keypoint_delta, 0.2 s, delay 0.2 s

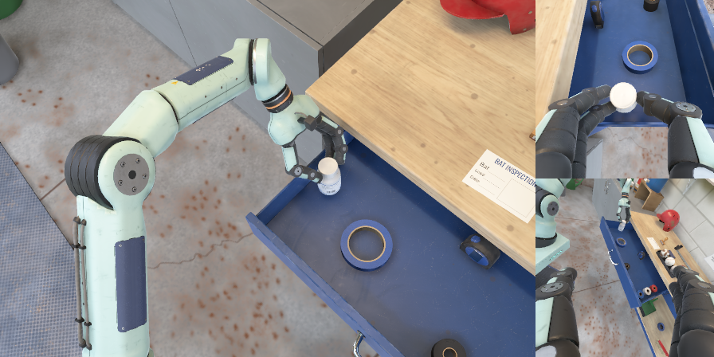R 136 601 -323, -2 58 81, 88 -37 29, 152, tips 0 -92 177, 15 90 178, -15 90 178. L 4 956 451, 44 80 -41, -67 -1 -74, 34, tips 0 29 177, 15 -30 178, -15 -26 178. Camera 1078, -11 91 41, 99 12 0

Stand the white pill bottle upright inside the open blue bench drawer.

R500499500499500500499499499t500500500i500500500m500500500 L499527502512500512492499490t500488496i500510497m500508498
